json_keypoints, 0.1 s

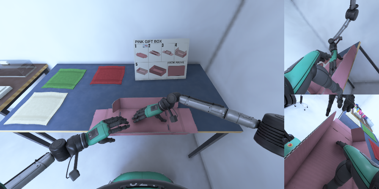R 415 -50 -5, -5 0 -100, 1 100 0, 96, tips 17 -37 105, 26 140 102, 2 151 105, -17 141 102, -31 125 84. L 311 104 85, 34 -61 -71, -35 62 -70, 96, tips 15 12 123, 21 -105 125, 4 -106 126, -13 -107 122, -28 -104 102. Base. Head 0 44. Camera 111 0 576, 67 0 -74, 0 -100 0
{"right": {"points": [421.4, -49.7, 114.7, 415.2, -108.1, -4.9, 415.8, 7.9, -5.3], "thumb": [16.9, -37.5, 104.7], "index": [26.1, 139.6, 101.5], "middle": [2.3, 150.6, 104.7], "ring": [-16.7, 140.9, 101.8], "little": [-31.1, 124.8, 83.7]}, "left": {"points": [269.9, 177.4, 170.7, 291.0, 140.1, 44.5, 331.3, 68.0, 125.8], "thumb": [14.5, 11.7, 123.1], "index": [21.2, -104.5, 124.6], "middle": [4.0, -106.1, 125.6], "ring": [-12.6, -107.1, 121.7], "little": [-27.8, -103.9, 102.3]}, "base": [0.0, 0.0, 0.000], "head": [0.000, 0.769]}

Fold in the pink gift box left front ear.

{"right": {"points": [420.2, -49.4, 110.3, 413.7, -109.1, -8.7, 413.6, 6.9, -10.4], "thumb": [16.4, -36.4, 105.6], "index": [26.3, 139.2, 101.1], "middle": [4.5, 146.2, 109.2], "ring": [-16.7, 140.9, 101.5], "little": [-31.2, 125.1, 83.7]}, "left": {"points": [277.3, 208.1, 161.2, 292.6, 169.8, 34.4, 324.8, 92.5, 114.7], "thumb": [15.0, 11.8, 123.4], "index": [21.2, -105.3, 124.4], "ring": [-12.7, -106.7, 121.8], "little": [-28.3, -103.8, 102.2]}, "base": [0.0, 0.1, 0.000], "head": [0.003, 0.767]}
